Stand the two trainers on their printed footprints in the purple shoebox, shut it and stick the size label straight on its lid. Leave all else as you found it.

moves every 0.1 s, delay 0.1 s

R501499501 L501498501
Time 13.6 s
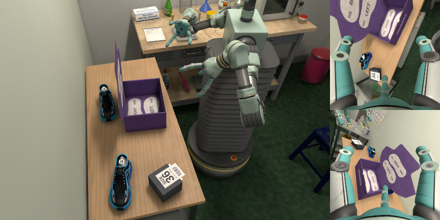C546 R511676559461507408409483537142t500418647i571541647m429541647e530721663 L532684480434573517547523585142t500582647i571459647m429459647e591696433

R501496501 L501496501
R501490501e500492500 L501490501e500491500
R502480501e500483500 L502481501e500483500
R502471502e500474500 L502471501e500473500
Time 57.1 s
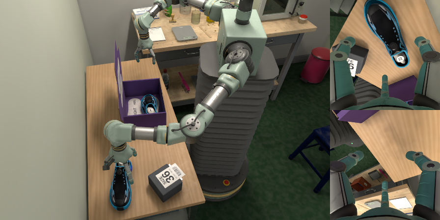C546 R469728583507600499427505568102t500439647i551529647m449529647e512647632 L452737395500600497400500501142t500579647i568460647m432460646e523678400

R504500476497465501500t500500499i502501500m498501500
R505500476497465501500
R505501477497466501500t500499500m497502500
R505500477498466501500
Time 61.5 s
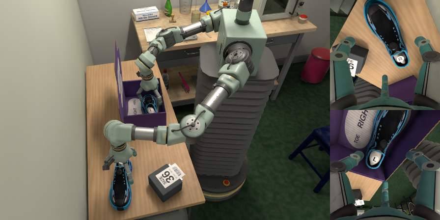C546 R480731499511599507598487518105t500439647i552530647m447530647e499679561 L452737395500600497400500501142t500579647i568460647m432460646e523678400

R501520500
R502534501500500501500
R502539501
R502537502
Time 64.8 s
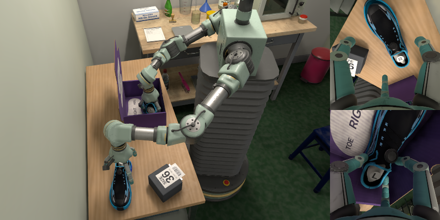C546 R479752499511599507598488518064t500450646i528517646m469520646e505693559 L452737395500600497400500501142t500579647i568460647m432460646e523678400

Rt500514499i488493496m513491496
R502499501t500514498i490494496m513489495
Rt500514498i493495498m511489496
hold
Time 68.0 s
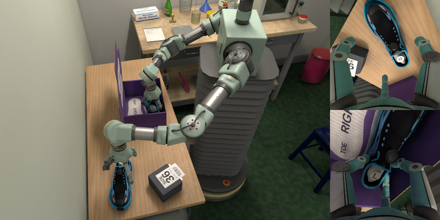C546 R482752504511599507598488513049t500453647i519511644m476518646e504695564 L452739395500600497400500501133t500575647i564463647m436463647e523679401

R497499500t500497500i503501500m498501500 L496540501t500492500i491506500m510506500
Rt500496500i504501500m497501500 L495541501t500495500i490506500m510506500
Rt500492500i513506501m488505500 L494537502t500496500i490506500m510506500
Rt500486500i530517501m477510500 L495530502500500501500t500495500i490506500m510506500
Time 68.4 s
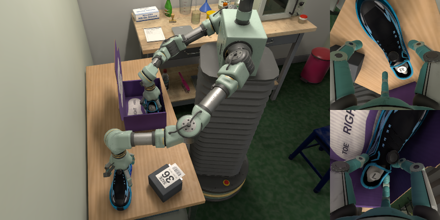C546 R481753503511599507598488513056t500449647i521513644m473519646e504695563 L450753395501600498400501500106t500564647i552470647m449470647e519684406

Rt500483500i533519501m476511500 L496524502t500493500i490506500m510506500
Rt500490500i522513501 L499514501t500491500i490506500m510506500
Rt500498500i509505500 Lt500491500i490506500m510506500
R501498501t500504500m497501500 Lt500491500i495503500m504502501
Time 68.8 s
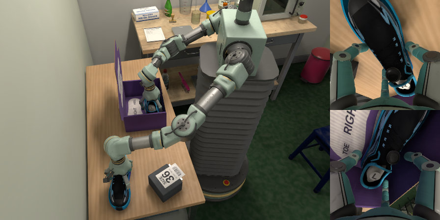C546 R481753503511599507598488513108t500433647i553530646m449530646e504695564 L448761395500600499400500500084t500555647i541476647m460477646e517687410

R501497501t500505500 Lt500503500i496503500m504502500
R501490501 Li496503500m504503500
R501479501
R501464501 Li496503500
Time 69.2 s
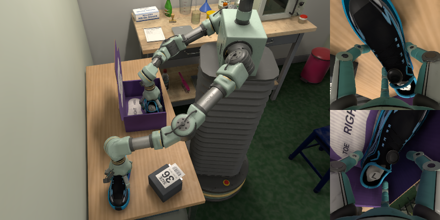C546 R481751503511599507598488513106t500438647i553530646m448531646e504693564 L448761395500600499400500500079t500558647i537478647m464479647e517687410

R501451502 L502499502t500493500i495504499m505503499
R501443507 Lt500484499i486509496m514508496
R501442515 Lt500476497i478514491m523513491
R500456533 Lt500476497i478515491m521513491
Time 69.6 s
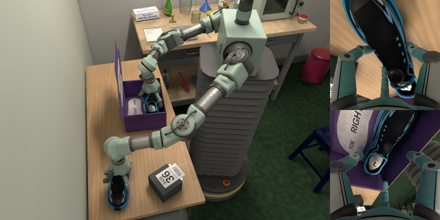C546 R481737504511599507599488513106t500438647i553530646m447531646e500684566 L448761395500600498400500500072t500556647i533479646m469481646e517688410

R500474551500500500500 Lt500473496i480516491m518514492
R499489564e499496558 Li487515495m512512495
R499495568e504503560 Lt500474496i492513496m510513495
R498497567 Lt500476496i496512497m507513495
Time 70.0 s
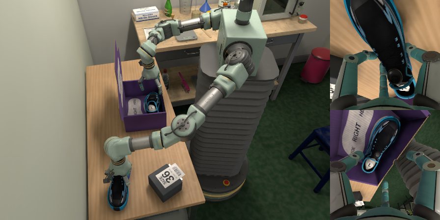C546 R480726518510599507599489513106t500438647i553530646m447531646e496675581 L448761395500600498400500500051t500553646i517482642m484484642e517688410

R498498567 Lt500479497i498511498m504513496
R499498566 Lt500481497i501510499m502512497
R499497567 Lt500482498i503509500m500512498
R499497567e520503551 Lt500483498i504509500m499512498
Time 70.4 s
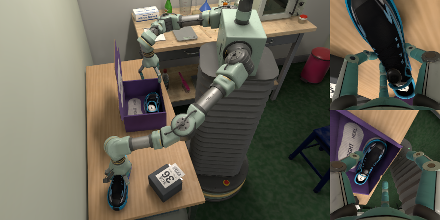C546 R479725544511599506599489513106t500438647i553530646m447531646e501675608 L448761395500600498400500500050t500552646i517482643m484484643e517688410

R498497567 L502497501t500484499i505508501m498512499
R499498567 L501491501t500484498m497512499
R498498566 L501483501
R499498563 L501471501
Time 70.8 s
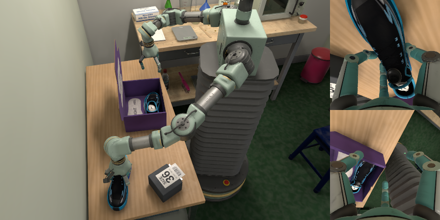C546 R478725565511599506599489513106t500438647i553530646m447531646e508676621 L448761395500600498400500500052t500553647i519483644m483484643e517687410

R499498557 L503463502
R500498545 L506458508498499504500
R500498533e513503515 L510458514496498507500m499512497
R501498519e506504506 L515462524495498510500
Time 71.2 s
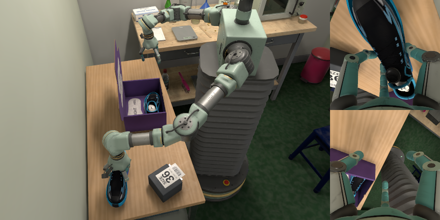C546 R477725585511599506599488513106t500438647i553530646m447531646e516675635 L448750395499600498400499500052t500553647i519483644m482485644e519682405

L520467531495497510500
L524472539495498510500t500482498m500513497
L525474541495498509500i503509499m501514497
L525475542496498508500
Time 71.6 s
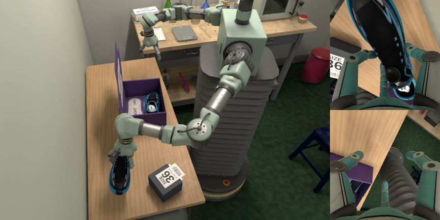C546 R477724590511599507598488513106t500438647i553530646m447531646e519676637 L454739404487599491401487497053t500553647i519483644m482485643e531679395

L524476542497498508500
L523478539497498507500
L521480535497499506500t500481497i502509499m501515496
L517483528497499505500
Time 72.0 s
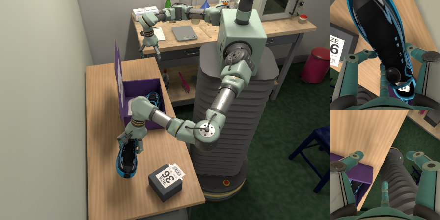C546 R477724590511599507598488513106t500438647i553530646m447531646e518676637 L461731418478596485403477496053t500553647i520483644m482485643e536677392

L513486521498499504500
L508491512
L504494506t500481498i503508500
hold
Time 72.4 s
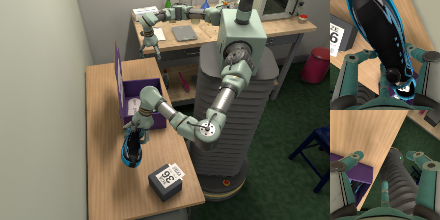C546 R477724590511599507599488513106t500438647i553530646m447531646e518676637 L466726427473594482404471495052t500553646i519483644m482485643e536676392

hold
hold
L501498501500500501500t500482498i504508500m501513497
hold
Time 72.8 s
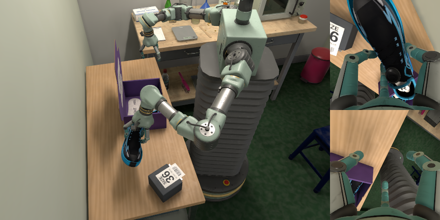C546 R477724590511599507599488513106t500438647i553530646m447531646e518676637 L466726427473595482404472495052t500553646i520483644m482485643e536676392

L503497507
L504495514501500501500
L505492527501499502500e487499507
L506490537502499503500e481495510
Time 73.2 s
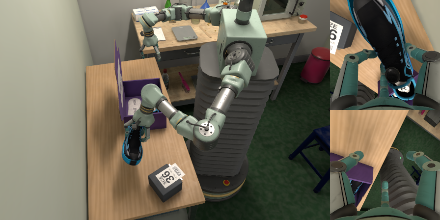C546 R477724590511599507599488513106t500438647i553530646m447531646e518676637 L467725431472594483405470495053t500553646i520483644m482485643e535676392

L506489548502498503500e472491515
L506490556503498503500t499483498i505508500e465489521
L504491562504498501500e459487526
L502491564504498500500e455483532
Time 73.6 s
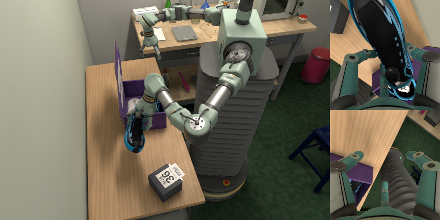C546 R477724590511599507599488513106t500438647i553530646m447531646e518676637 L468722446469594485406467492053t500553646i521483644m482485643e527674396

L501492563504498498500e454482537
L499493563503498497500t499482498i503508499e454483542
L497495563503498496500e456485546
L495496563503498494500
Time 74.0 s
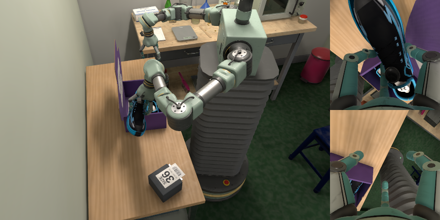C546 R477724590511599507598488513106t500438647i553530646m447531646e518676637 L467720471472595488405471488053t500553646i521483644m482485643e508666412

L493497563504498492500t499481498i501509499m502514496
L492497563504498490500m502515496
L491498563503498489500
L490497561503498489500t499480498
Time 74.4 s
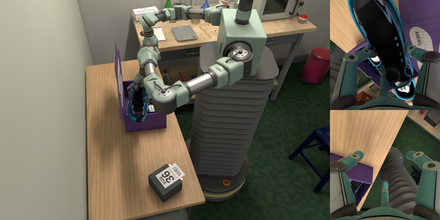C546 R477724590511599507599488513106t500438647i553530646m447531646e518676637 L464720493484598491403482484053t500553646i521483644m482485643e496666431

L490497556503498489500
L491497548503498490500
L493498537502499492500
L495498527501499495500
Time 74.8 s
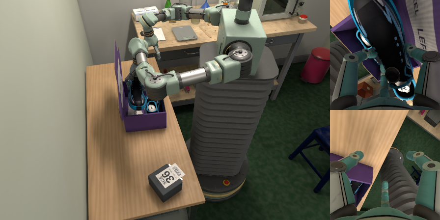C546 R477725590511599507598488513106t500438647i553530646m447531646e518676637 L461720511497600494402496482053t500553646i521483644m482485643e489666449

L497498515501500498500
hold
hold
hold
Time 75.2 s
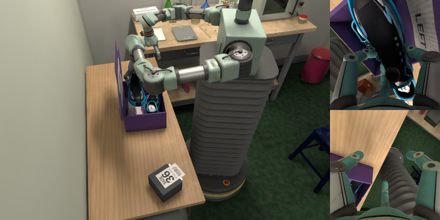C546 R477724590511599507599488513106t500438647i553530646m447531646e519676637 L460720516499600494402498482053t500553646i521483644m482485643e488666454

hold
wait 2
L502498498
L502498497t499480498i502508500m503514496
hold
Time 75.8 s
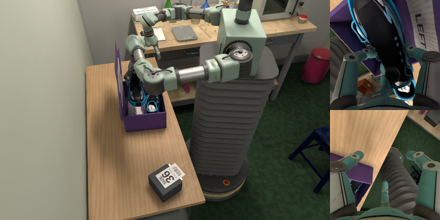C546 R477724590511599507599488513106t500438647i553530646m447531646e519676637 L460720515499600495402498482053t500553646i521483644m482485643e488666453

hold
hold
L501500499t499481498i503508499
L497507499500499501500
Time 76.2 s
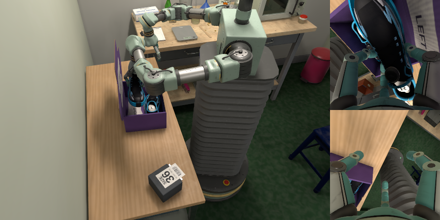C546 R477724590511599507599488513106t500438647i553530646m447531646e519676637 L460720515499600495402498482053t500553646i521483645m482485643e488666453

L494517497499499502500t499482498m502513496
L491532497499498503500
L492546496
L495557497t499481498i502507500m503514496
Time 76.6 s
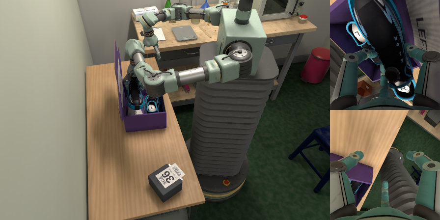C546 R477724590511599507599488513106t500438647i553530646m447531646e518676637 L457730514497600494402496480053t500553646i521484644m482485643e489672454

L498561498500500501500e507535507
L500556499
L500547499
L501535499
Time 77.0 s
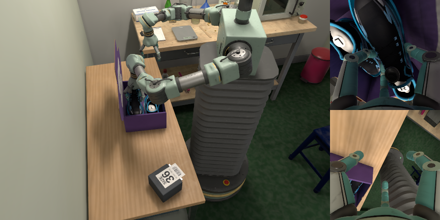C546 R477724590511599507599488513106t500438647i553530646m447531646e519676637 L456750514496600493402495480053t500553646i521483645m482485643e492683456

L501525499
L502519499
L501515499t499482498i503507500m502513496
L502510499
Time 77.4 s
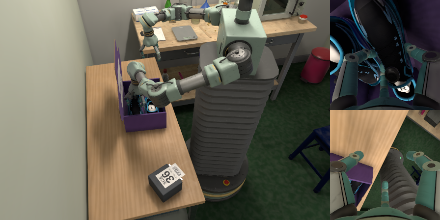C546 R477724590511599507599488513106t500438647i553530646m447531646e519676637 L456758514496600493402495480053t500553646i521483645m482485643e493687457

hold
Lt499482498
Lt499481498i501508499m503514496
Lt499481498
L501501499t499485499i500504499m505506497
Lt500495500i500502500m501504499
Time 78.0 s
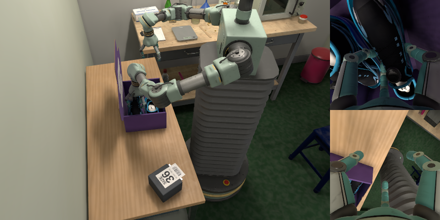C546 R477724590511599507599488513106t500438647i553530646m447531646e518676637 L456760514496600494402495480053t500554646i522483645m482486643e493689457

Lt500501500i501500500m499500500
Lt500502500i502499501m497500501
L502499499t500503500i503498501m496499501
Lt500503500i504498501m495498501
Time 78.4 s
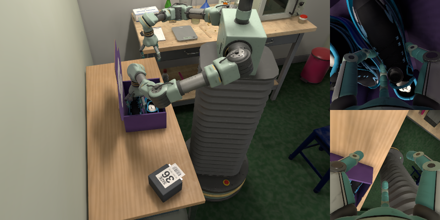C546 R477725590511599507598488513106t500438647i553530646m447531646e518676637 L456760514496600494402495480056t500557646i522483644m482485643e493689457

Lt500511500i521490501m476489502
Lt500517500i527488502m467485503
Lt500511500i524490501m473488502
Lt500501500m480491501
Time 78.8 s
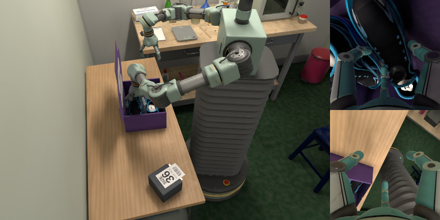C546 R477724590511599507599488513106t500438647i553530646m447531646e518676637 L456760514496600494402495480097t500571647i544473647m460475646e493689457

Lt500496499m486493499
Lt500496500m488494499
Lt500496500m489495499
Lt500495500
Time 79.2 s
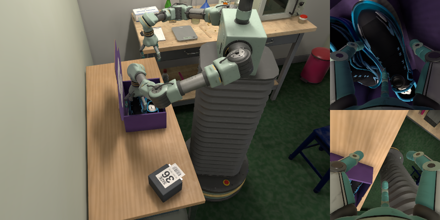C546 R477724590511599507599488513106t500438647i553530646m447531646e518676637 L456760514496600494402495480110t500567646i552470647m447469646e493689457

L502500500t500494500i501500500
hold
hold
Lm503501501
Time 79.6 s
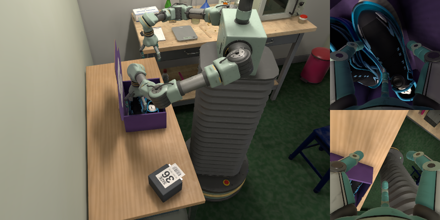C546 R477724590511599507599488513106t500438647i553530646m447531646e518676637 L456760514496600494402495480111t500561646i552470647m441467646e494689457

L501498499m506503501
Lm506503501
L501497499m505503500
L501491499m504502500
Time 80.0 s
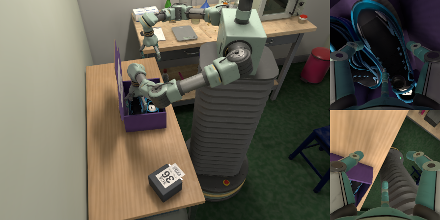C546 R477724590511599507599488513106t500438647i553530646m447531646e519676637 L456760514496600494402495480108t500561646i552470647m445468646e493689457

L501482499m502501500
L501470499
L503460500
L506451500
